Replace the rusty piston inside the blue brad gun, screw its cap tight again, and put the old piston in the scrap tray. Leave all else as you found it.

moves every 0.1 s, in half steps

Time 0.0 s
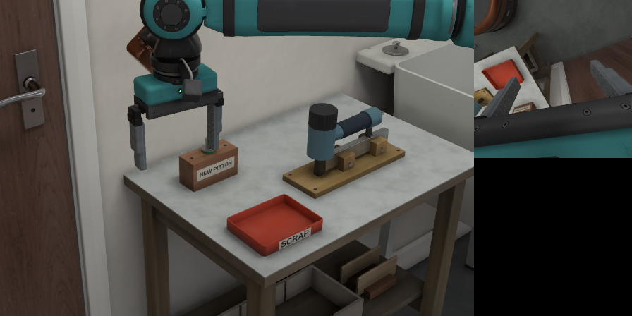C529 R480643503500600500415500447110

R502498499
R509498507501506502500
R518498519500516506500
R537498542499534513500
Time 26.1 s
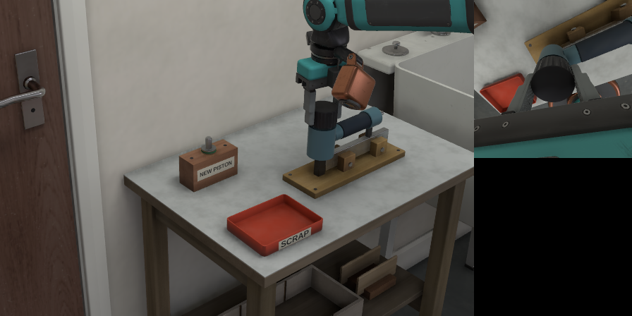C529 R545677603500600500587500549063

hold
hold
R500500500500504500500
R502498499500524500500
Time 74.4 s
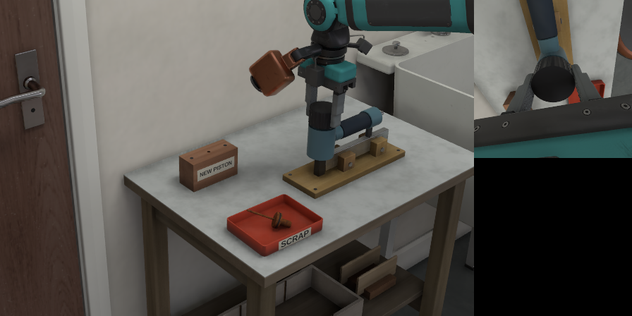C529 R545677603500600500560500420055

R501498497500632500500
R501498497500632500500
R499498498500632500500
R500498500500632500500
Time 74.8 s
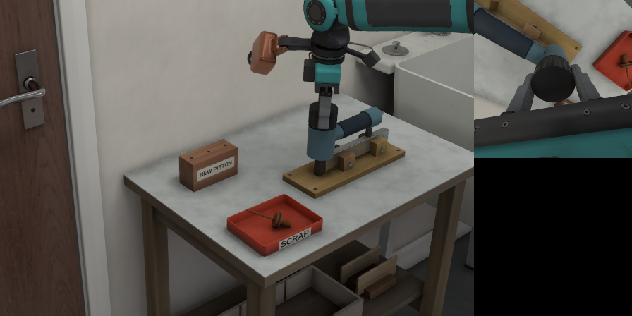C529 R545677603500600500482500402055

R500498500498632501500
R500498500498632501500
R500498500498632501500
R500498500498632501500
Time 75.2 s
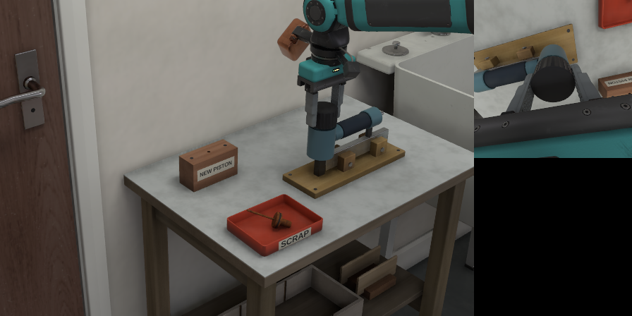C529 R545677603500600500416500445055

R500498500498634501500
R500498500498634501500
R500498500498632501500
R502498499500632500500
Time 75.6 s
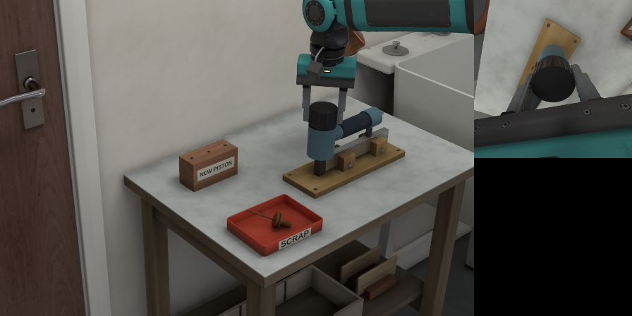C529 R545678603500600500401500515055

R502498499501632502500
R502498499501632502500
R502498499501632502500
R502498499501632502500
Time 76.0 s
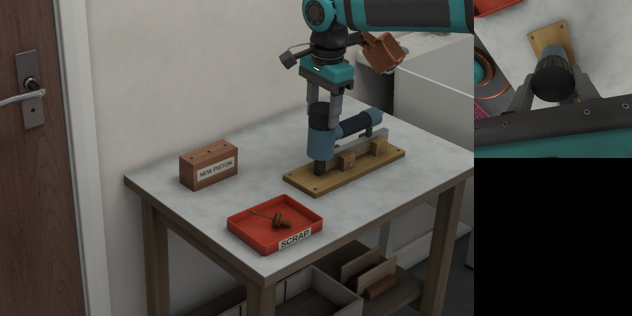C529 R545678603500600500443500582055

R502498499501632502500
R502498499501632502500
R502498499500622500500
R502498499500602500500
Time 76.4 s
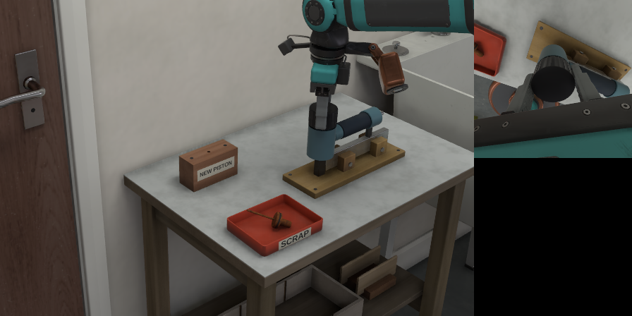C529 R545678603500600500529500596055

R502498499500572500500
R502498499500538500500
hold
hold
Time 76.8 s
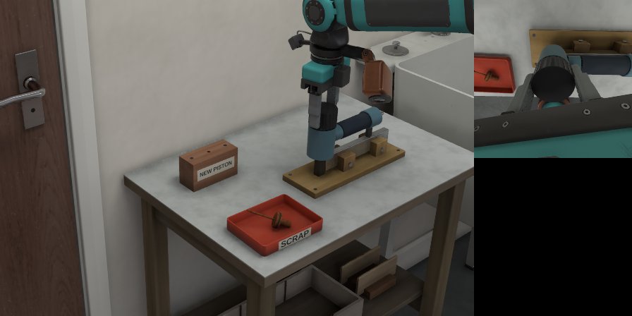C529 R545678603500600500558500582055

hold
R502498499500500500512
hold
hold
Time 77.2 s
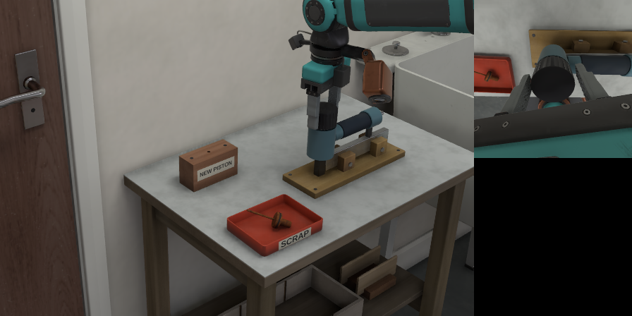C529 R545678603500600499558500581067

hold
R501496497500496500500
R501496497501476502500
R502498499501450502500
R502498499502416499500
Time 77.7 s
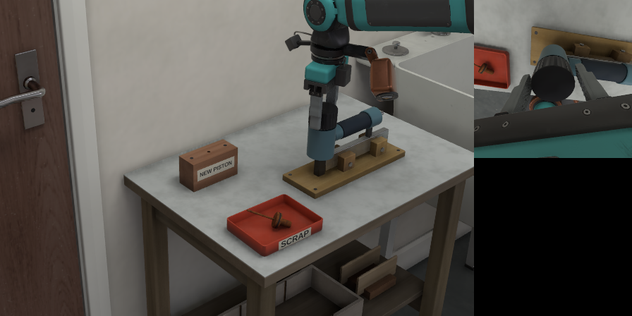C529 R545678603499600500542501591067

R502498499502392499500
R501498497502376499500
R501498497500372500500
R502498499500370500500
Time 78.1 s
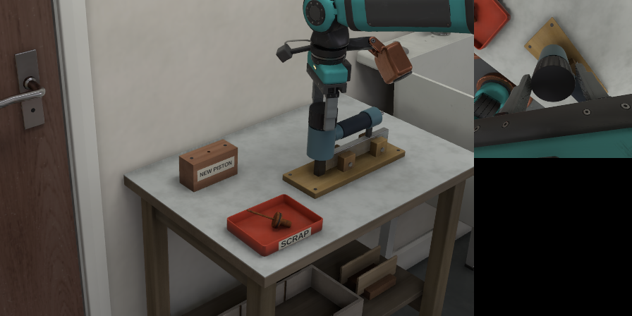C529 R545678603500600500469500595067

R502498499500372500500
R502498499500372500500
R501498497501372502500
R501498497501370502500
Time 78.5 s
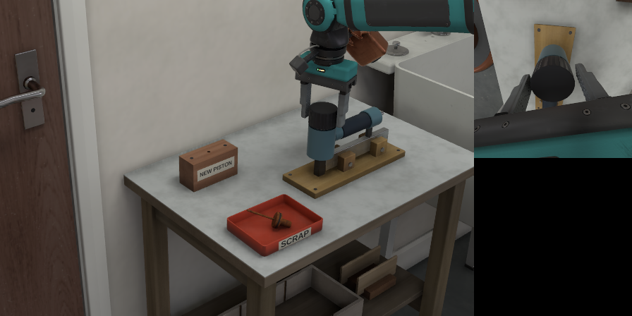C529 R545678603500600499410500544067

R502498499501370502500
R502496499503372501500
R502496499503372501500
R501498497501372502500
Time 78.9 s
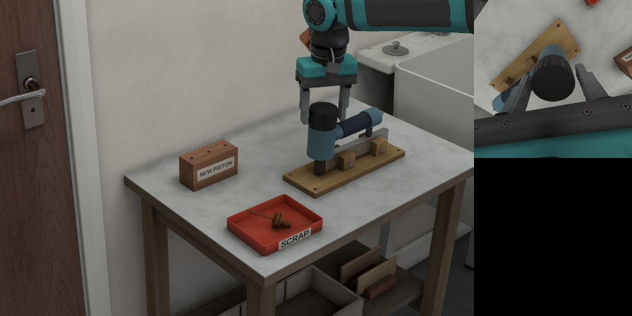C529 R545678603500600500406500466067

R501498497500372500500
R502498499500372500500
R502498499500372500500
R502498499501370502500
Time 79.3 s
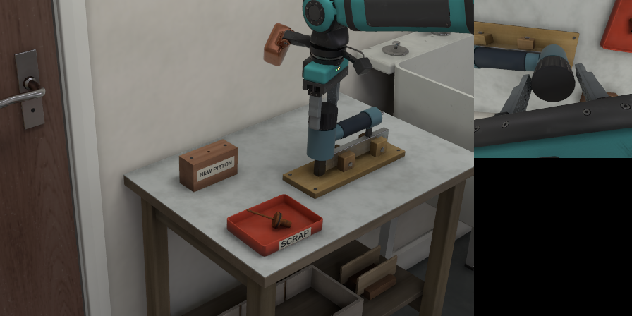C529 R545678603500600500458500409067

R502498499501370502500
R502498499500372500500
R502498499500372500500
R499498498498372501500
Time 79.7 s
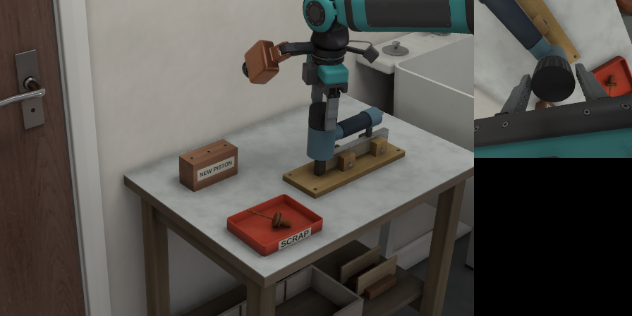C529 R545678603500600501526500404067

R501496497498372501500
R502496499500372500500
R502498499500374500500
R502498499500390500500
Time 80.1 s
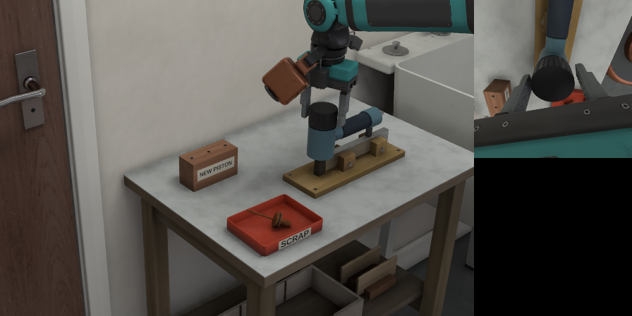C529 R545678603500600500591500459067

R500498500500414500500
R500498500500448500500
hold
hold
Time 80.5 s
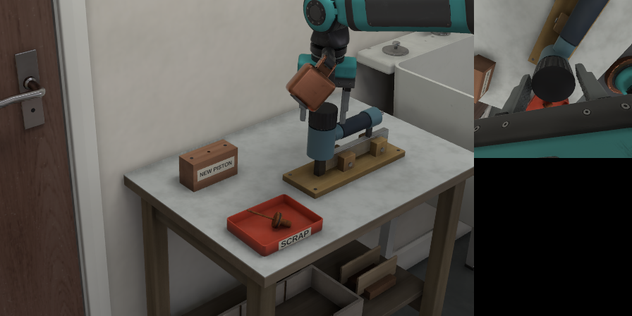C529 R545678603499600500599501489067

R501498497500500500460
R501498497500500500460
R501498497500500500460
R501498497500500500490
R502498499500504500490
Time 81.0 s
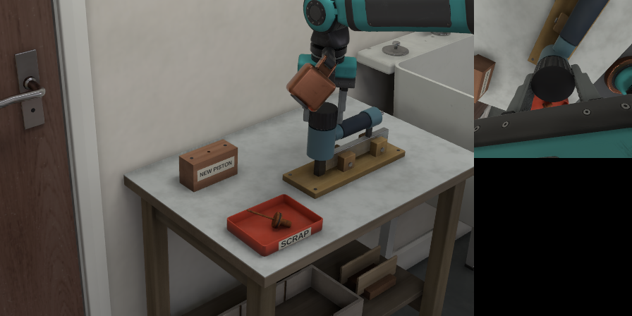C529 R545678603500600500599500489055

R502498499500524500490
R502498499500552500500
R501498497500584500500
R501498497500608500500
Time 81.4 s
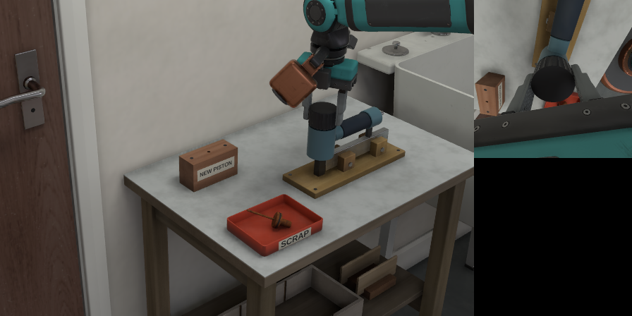C529 R545678603500600500593500463055

R501498497500622500500
R501498497500628500500
R501498497500630500500
R501498497498628501500
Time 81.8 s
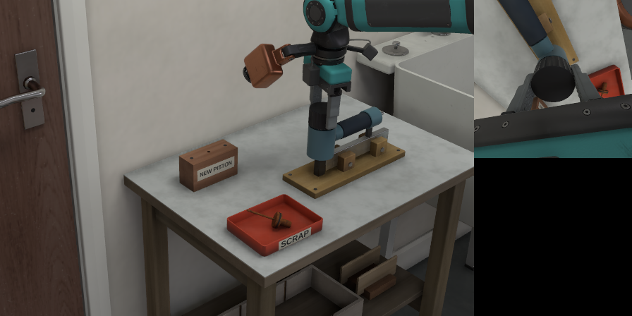C529 R545678603500600500541500409055

R502498499498628501500
R500498500500628500500
R500498500500630500500
R500498500498630501500
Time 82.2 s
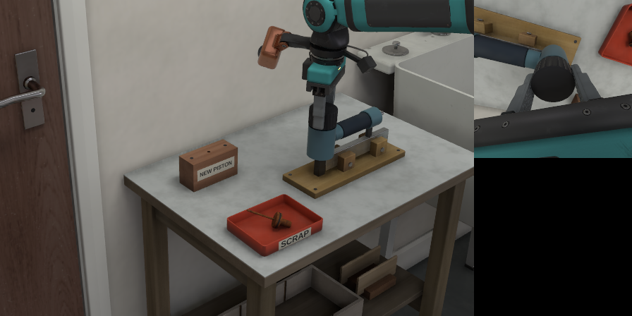C529 R545678603500600500454500411055

R500498500500628500500
R500498500500628500500
R500498500500628500500
R500498500501630502500
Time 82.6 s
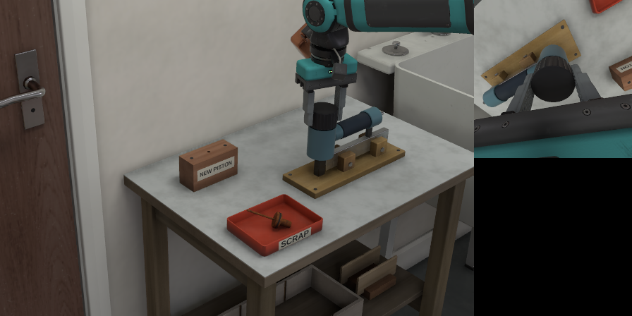C529 R545678603500600500404500471055

R500498500501630502500
R500498500500628500500
R502498499500628500500
R502498499501628502500
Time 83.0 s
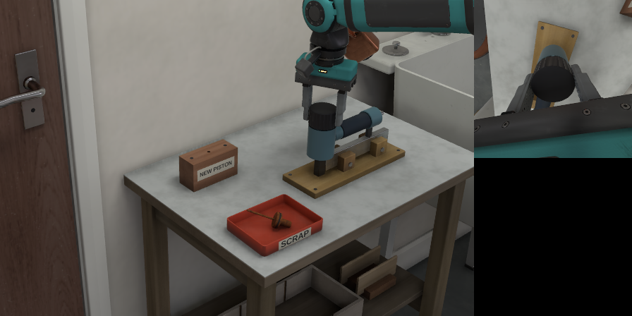C529 R545678603500600500412500548055

R502498499500630500500
R502498499500628500500
R502498499500628500500
R502498499500628500500
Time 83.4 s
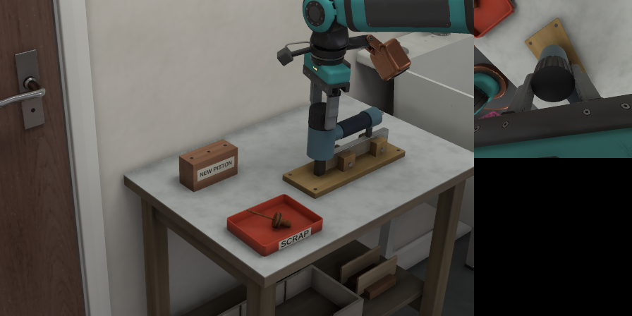C529 R545678603500600500473500596055

R502498499500630500500
R502498499500626500500
R502498499500608500500
R502498499500586500500
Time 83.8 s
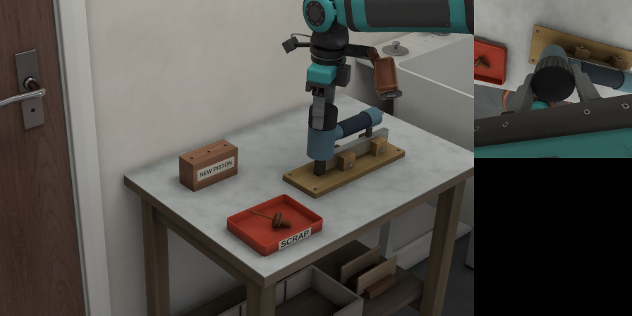C529 R545678603500600500544500590055

R502498499500552500500
hold
hold
hold
hold
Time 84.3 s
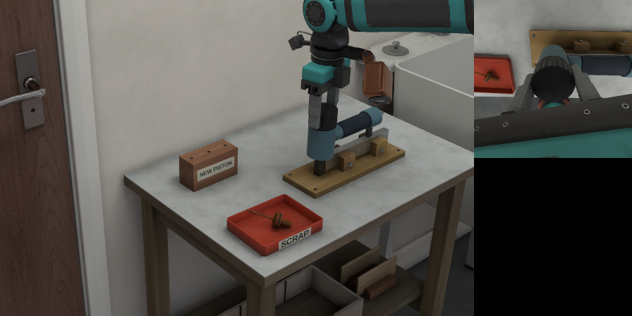C529 R545678603500600500558500582055

R502498499500500500513
hold
hold
hold
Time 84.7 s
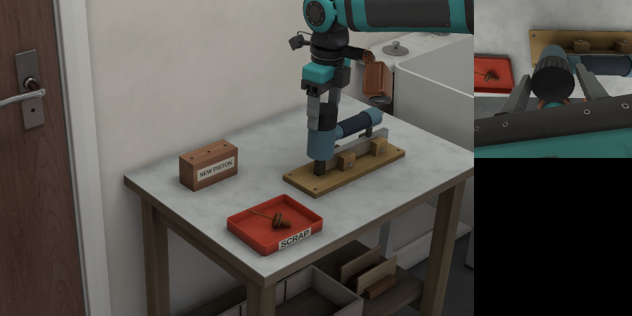C529 R545678603500600500558500582068

R501496497500486500500
R501496497500462500500
R502498499500430500500
R502498499500400500500
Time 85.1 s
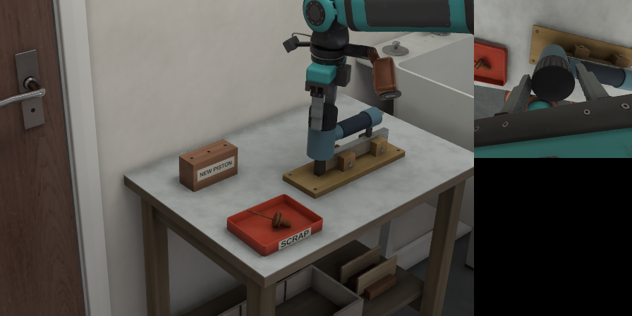C529 R545678603500600499533501594068

R502498499500378500500
R501498497502368499500
R501498497503366501500
R501498497501366502500
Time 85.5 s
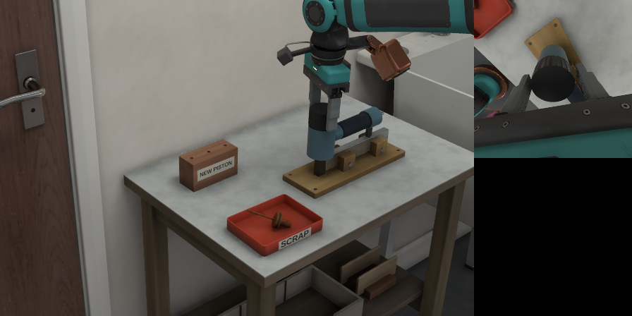C529 R545678603500600500465500594068

R502498499500366500500
R502498499502366499500
R502498499503366501500
R501496497501366502500
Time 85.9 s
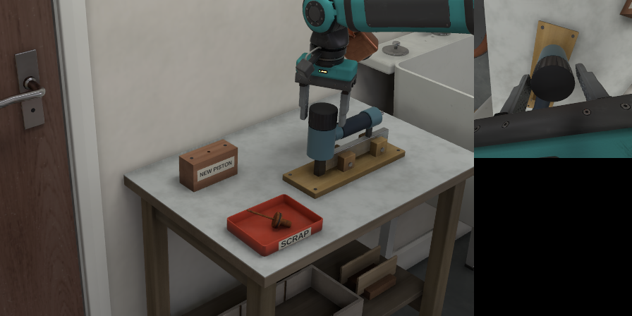C529 R545678603500600500404500527068

R502498499500366500500
R502498499500366500500
R502498499501366502500
R501496497501366502500
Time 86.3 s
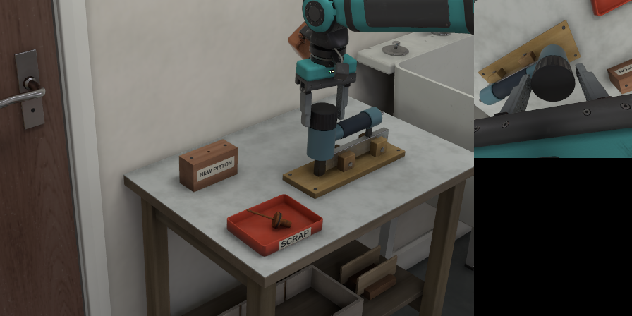C529 R545678603500600500415500448068

R501498497501366502500
R502498499500366500500
R502498499500366500500
R502498499500366500500
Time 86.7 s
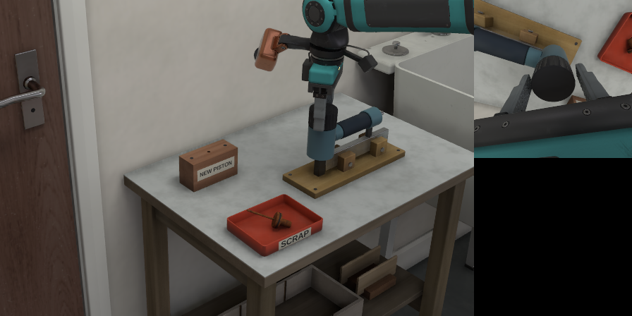C529 R545678603500600500481500402068

R502498499501366502500
R502498499498366501500
R502498499498366501500
R500498500500366500500
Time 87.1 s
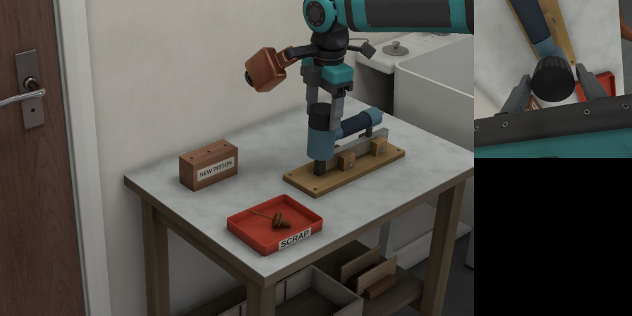C529 R545678603500600500560500420068

R499498498500366500500
R501496497500366500500
R501498497500366500500
R502498499500366500500
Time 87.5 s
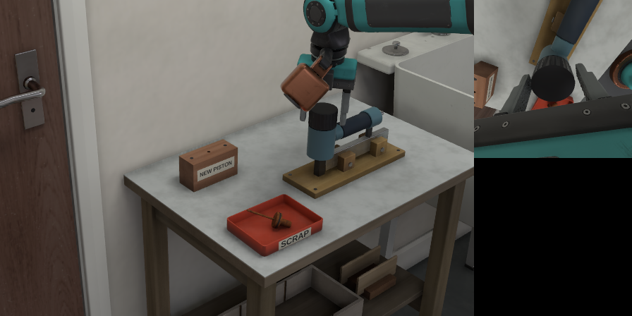C529 R545678603500600500598500480068

R502498499500378500500
R502498499499398498500
R502498499499428498500
hold
